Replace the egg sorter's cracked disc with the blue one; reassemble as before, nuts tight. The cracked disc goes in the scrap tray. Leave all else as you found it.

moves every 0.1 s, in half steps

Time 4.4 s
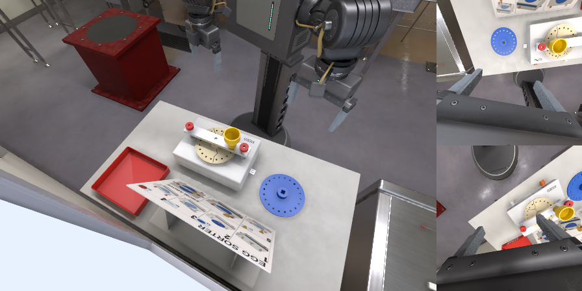C557 R483609409500600500566500425110e479518476 L552599340500600500433500574110e606523373

hold
Re492504498
Re478510495
Re471516493
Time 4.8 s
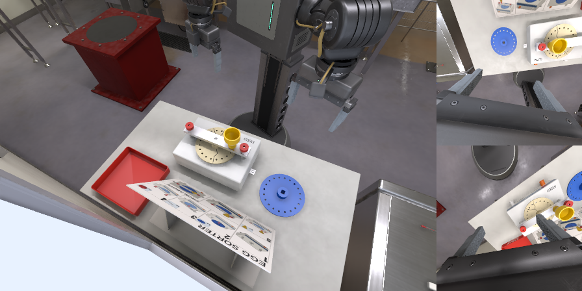C557 R483609409500600500567500425110e477519476 L552599339500600500433500574110e606523373

Re469518492
Re470520490
hold
hold
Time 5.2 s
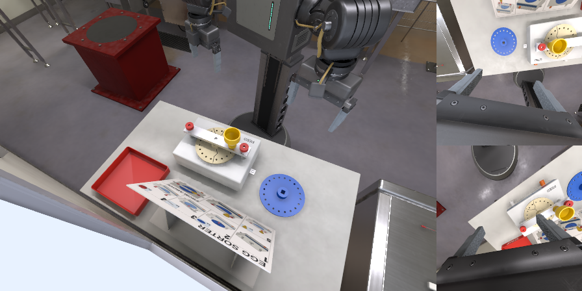C557 R483609409500600500566500425110e471522474 L552599339500600500433500574110e606523373

hold
hold
B502500505
B508500517
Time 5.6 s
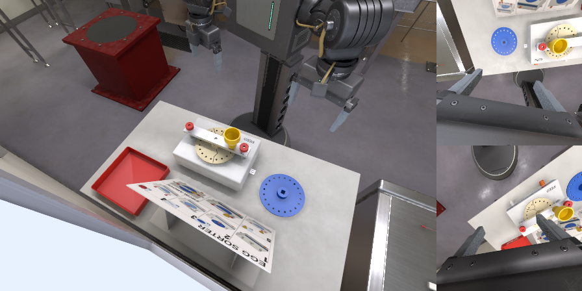C557 R484609408500600500567500426110e471522473 L553599339500600500432500574110e606523373

B516500533
L501502496 B522501547
R501502492 B527501558
B531502565
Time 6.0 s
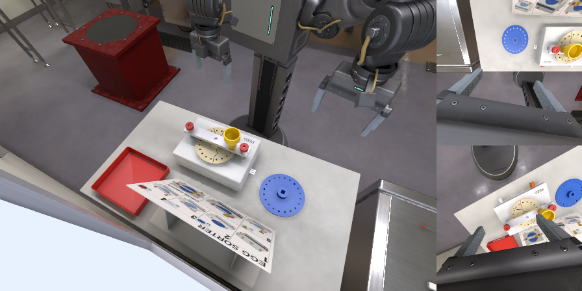C557 R491609391500600500577500437110e469522456 L570599333500600500422500563110e616523374

L504500499 B533502570
B534502572
B532502568
B528502561
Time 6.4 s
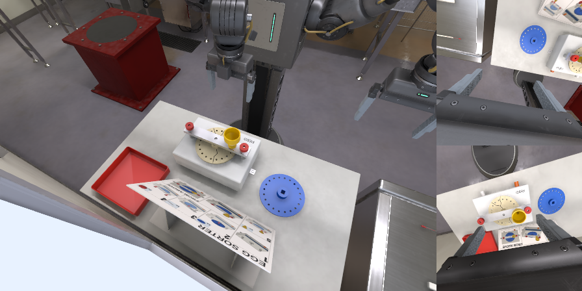C557 R505609369500600500589500455110e470522428 L595599329500600500411500545110e632523379

B525501552
L499498504 B519501539
B511501524
R496498505 B504500509
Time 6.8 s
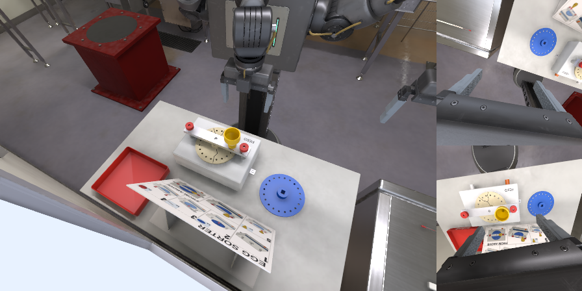C557 R514609359500600501593500464110e474522412 L608600329500600500406499535110e640523384

R496498507 L494496505
hold
hold
hold
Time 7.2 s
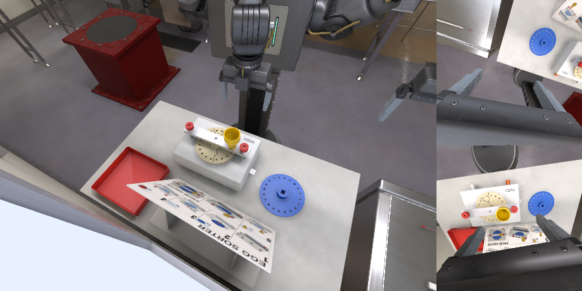C557 R513609360500600500593500464110e473522412 L606599329500600500407500535110e639523383

hold
hold
hold
hold
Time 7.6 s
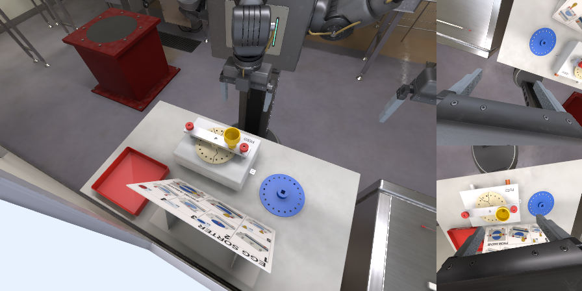C557 R514609360500600500593500464110e473522412 L607599329500600500407500535110e639523383

hold
R497502501500502500460
R483508507500516500460
R464516516500534500460
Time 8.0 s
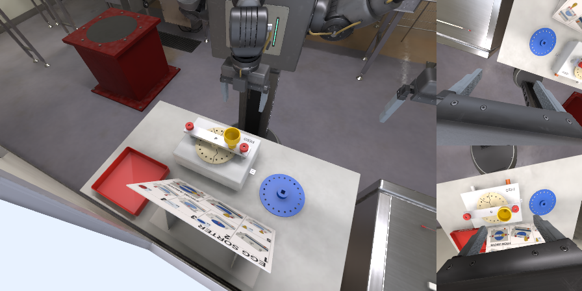C557 R511610361500600500590500457091e472522412 L607599329500600500407500535110e639523383

R437530526500558500460
R415540536500578500466
R401548542500594500500
R396552545500600500500
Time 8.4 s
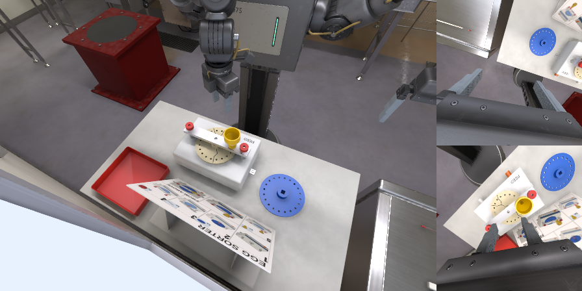C557 R494619368500600500551500414050e453525411 L607599329500600500407500535110e639523383

R393554548500604500500
R393554548500604500500e391534520
R393552546500604500500e399534527
R395552546500602500500e404536532
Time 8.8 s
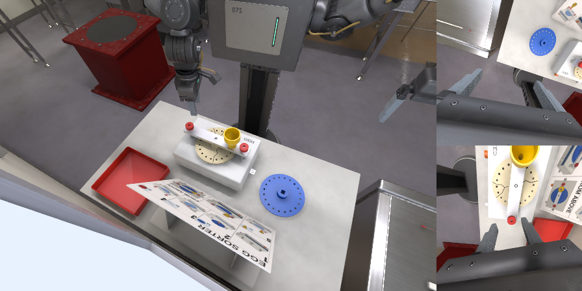C557 R471630378500600500478500402050e430533414 L607599329500600500407500535110e639523383

R403548543500594500500
R412542539502584501500
R438530529502560501500
R461520517500540500500
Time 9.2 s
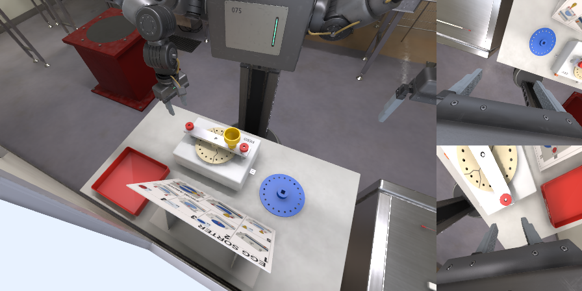C557 R455639385501600500431500427050e413540421 L606599329500600500407500535110e639523383

R481510509499520502500
R493502502499508502500
R500500500
hold
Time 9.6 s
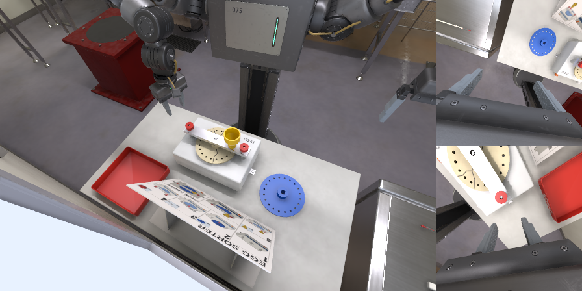C557 R453639386500600500427500432050e411542422 L607599329500600500407500535110e639523383

hold
hold
hold
L502498501499500502500
L504496499499502504500
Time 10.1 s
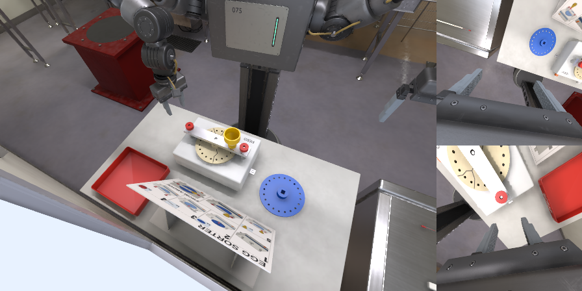C557 R453639386500600500427500432050e411542422 L607599329499600500407499536110e640523383

L506494500496504507500
L508492501494506511500
L511490499492508512500
L513488500491508516500
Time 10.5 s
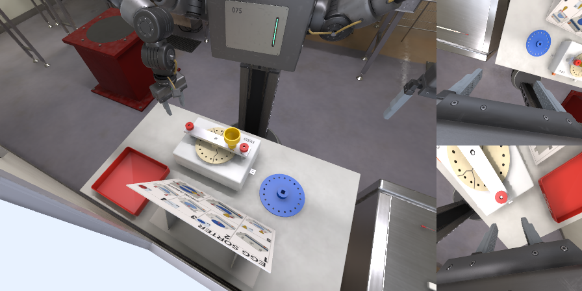C557 R453639386500600500427500432050e411542422 L608597329493600496408495539110e645526387

L511486499490510518500e547520532
L511486499487514521500e552524535
L509486499484516524500e558534535
L507484498481518526500
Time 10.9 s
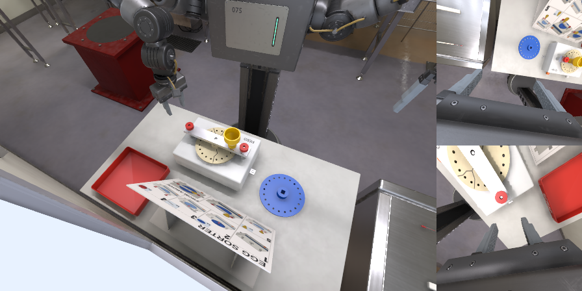C557 R453639386500600500427500432050e411542422 L610595329477597488414485549110e656531393

L505482497479520527500
L501482496476522528500e561564532
L493482496473526531500e560574530
L485478495469528532500e556582522
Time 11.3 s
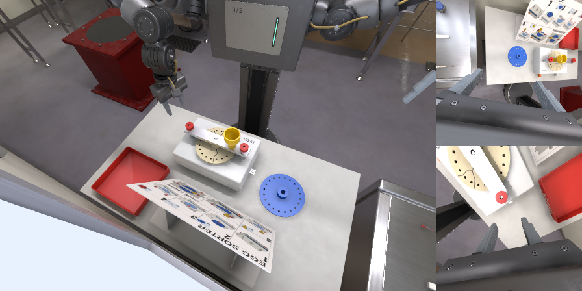C557 R453639386500600500427500432050e411542422 L611591328455586478427478565110e669544400

L475474494464530533500e550590514
L466470494462532534500e543598503
L462472494463534532500e532602491
L456482492461534530500e522608478
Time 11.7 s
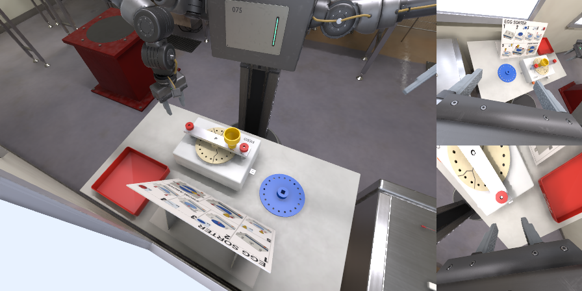C557 R453639386500600500427500432050e411542422 L604585327430565471450484585110e678564401

L451506489464536528500e510614463
L442534486469538524500e494616446
L423560484471542518500e476614429
L401570487472546514500e458602413
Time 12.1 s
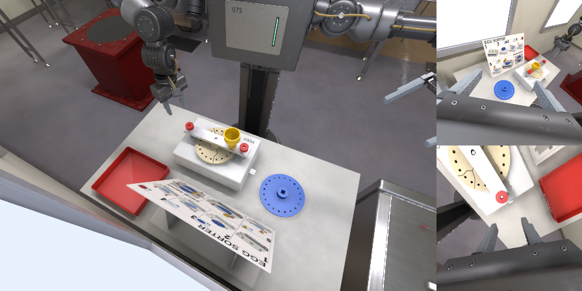C557 R453639386500600500427500432050e411542422 L592591324413545480477500597110e677588390

R498500499 L375560498469552511500e437586407
L358550512465554510500e425566399
L345540524460558508500e412548401
L339530539456560505500e397528396
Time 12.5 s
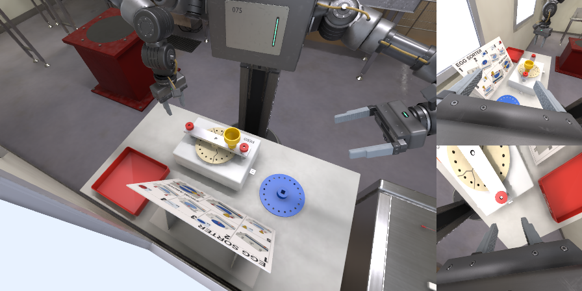C557 R453639386500600500427500432050e411542422 L563602326407537507516525596110e662603369

L339522552455560503500e387504399
L343516564451562501500e382480408
L352516575448564498500e375460416
L367516582447564496500e373442430
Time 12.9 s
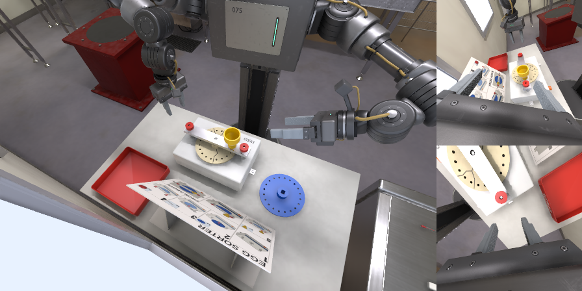C557 R453639386500600500427500432050e411542422 L530607338417543534554554565110e637600349

L384520583447562496500e376430442
L401522580446562493500e378416455
L419528575444560491500e379410472
L437532566445558489500e385406486
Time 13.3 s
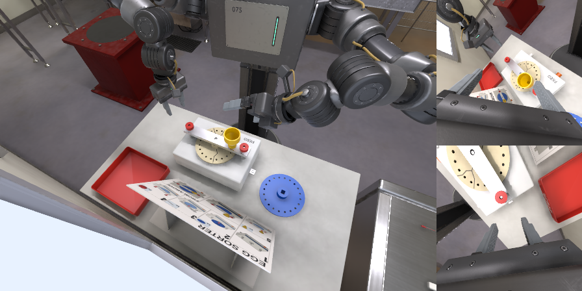C557 R453640386500600500427500432050e411542422 L508612355439564547575566509110e610583339

L454534553450554486500e393404500
L469534538450552484500e398404512
L479532525453548483500e409406522
L490530512455544484500e419412529
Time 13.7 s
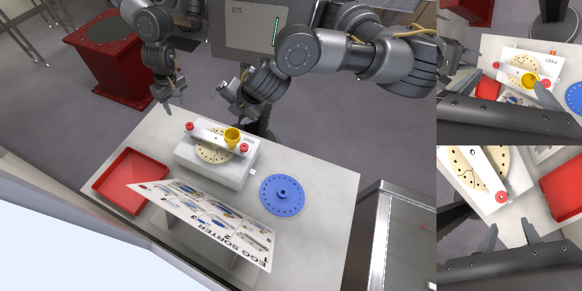C557 R453639386500600500427500432050e411542422 L500619364464585539575551458110e589564341

L499526502457540482500e426418535
L506520494462536482500e433426540
L508516488466532481500e441434540
L510510482470528482500e449442541
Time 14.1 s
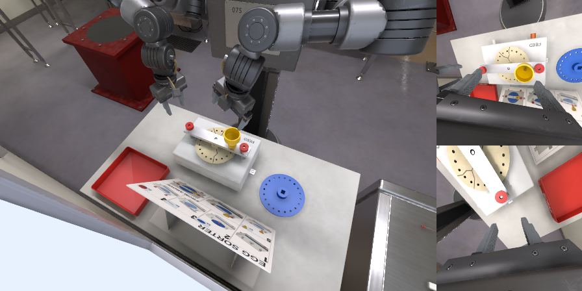C557 R453639386500600500427500432050e411542422 L501624363484597520564525427110e574548349

L512506481474524483500e456452539
L512502481477520486500e466460533
L512500483481516488500e472466529
L509498486486512491500e478474524
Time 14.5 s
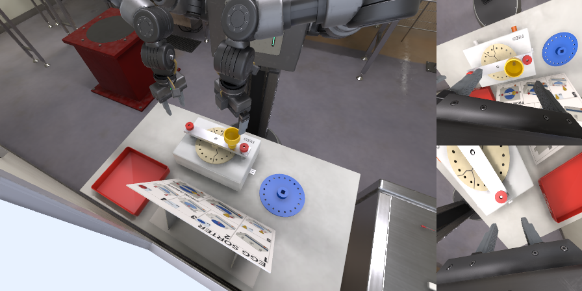C557 R453639386500600500427500432050e411541422 L503625359497600505553506415110e567539356

L506498489490508493500
L504498493
hold
hold
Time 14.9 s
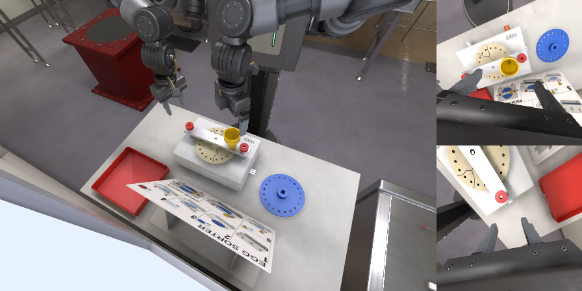C557 R453639386500600500427500432050e411542422 L504624357500600500550500413110e565537358

L500500500
hold
hold
L499518502
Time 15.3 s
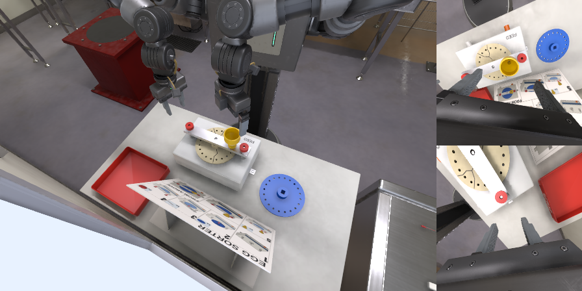C557 R453639386500600500427500432050e411542422 L504625357500600500550500414110e565537358

L500540500
L502558501
L501566498
L500572500
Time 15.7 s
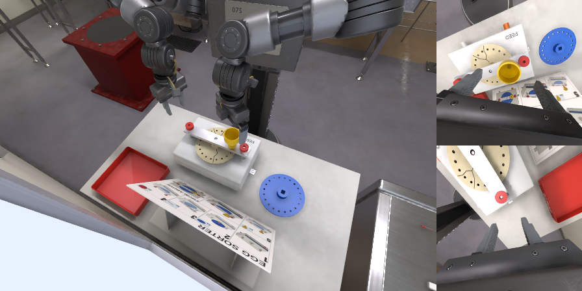C557 R453639386500600500427500432050e411542422 L504637357500600500550500414110e563544354

L499570502
L501558503
L502542501
L500522500
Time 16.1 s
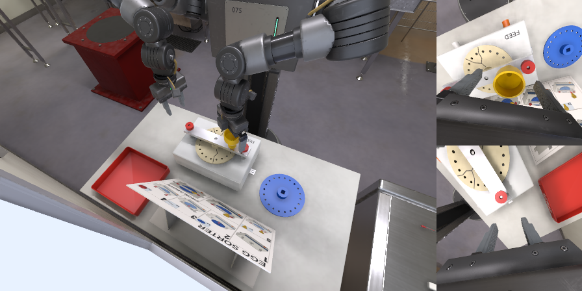C557 R453639386500600500427500432050e411542422 L504648357500600500550500414110e560552351

hold
L500500500
L500500500500500500460
L500500500500500500460
L500500500500500500460
